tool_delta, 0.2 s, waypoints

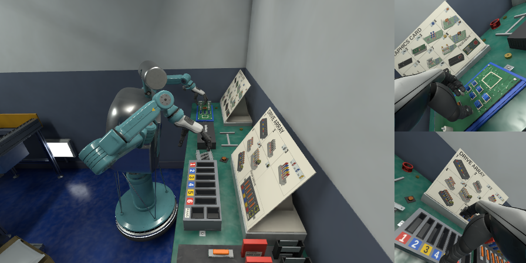R -25 460 655, 0 100 0, 98 0 -19, 96, tips 15 -12 123, 21 106 124, 4 106 125. L 11 617 1451, 4 100 -4, -100 5 7, 36, tips 16 -22 124, 25 -72 126, 6 -73 125. Base. Camera 701, -1 52 86, 100 3 0

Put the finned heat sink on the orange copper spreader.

R500500500t500500500i500500500 L547495502498500514531t500517500i499483500m501483500
